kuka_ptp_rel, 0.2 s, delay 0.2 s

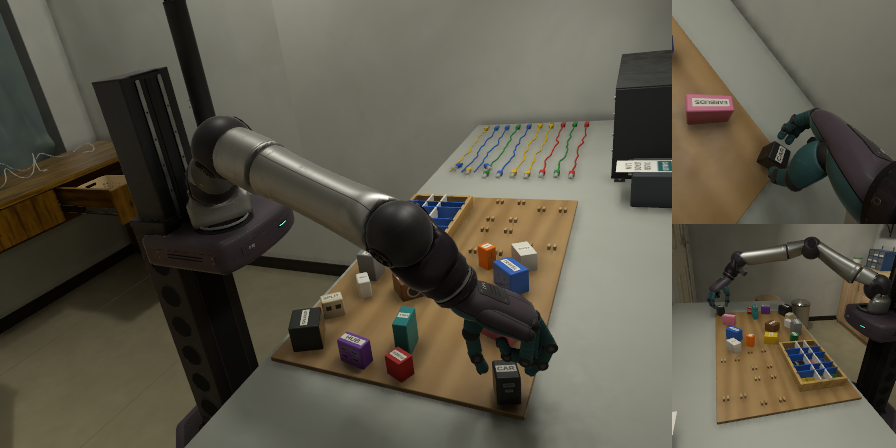R joints 39 68 34 41 -2 51 -52, 740 -253 843, 0 0 -100, 93 36 0, 43, tips 15 18 125, 24 76 125, 7 76 125, -10 40 66, -21 39 60. Torso joints 576. Base. Camera 861 -785 1300, -49 77 -40, 87 47 -17

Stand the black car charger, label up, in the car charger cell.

PTP_REL {A1 0.07, A2 0.02, A3 0.01, A4 0.19, A5 0.02, A6 -0.17, A7 -0.07}
